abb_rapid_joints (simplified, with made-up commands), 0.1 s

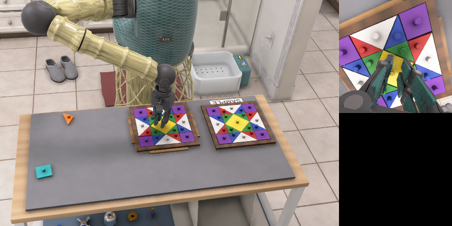R joints 117 36 57 125 99 65 -62, 580 -79 911, 0 -1 -100, -61 -79 0, 19. Torso joints 615. Base. Camera 1800 -341 2124, -71 17 -68, 18 98 6
MoveAbsJ [116.8,35.8,56.9,124.7,99.3,65.1,-62.0], v10, fine, tool0;
g_MoveTo 18.7;
Set_torso [614.7];
Set_base [0.0,0.0,0.0];

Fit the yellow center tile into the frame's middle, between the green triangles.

MoveAbsJ [119.6,37.3,58.4,123.7,103.4,67.7,-65.3], v300, fine, tool0;
g_MoveTo 58.8;
Set_base [0.1,0.0,0.0];
